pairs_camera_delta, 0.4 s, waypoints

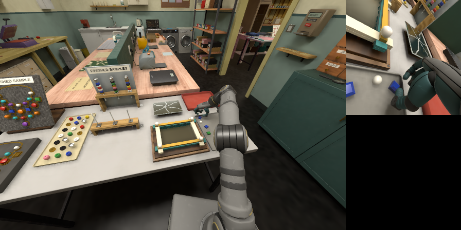R 176 3 737, 0 74 68, -91 -28 30, 13, tips 14 21 90, 14 57 92, 6 36 62. Base. Head 8 42. Camera 528, 0 -74 -68

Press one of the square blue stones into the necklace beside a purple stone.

position x=-2 y=+14 z=+12 rotation rx=+0.0 ry=-0.5 rz=-0.5 grip=-5 thumb thumb_x=+1 thumb_y=+4 thumb_z=+0 index index_x=+1 index_y=-4 index_z=+0 middle middle_x=+0 middle_y=+0 middle_z=+0 | base forward=+0 left=+0 turn_left=+0.0
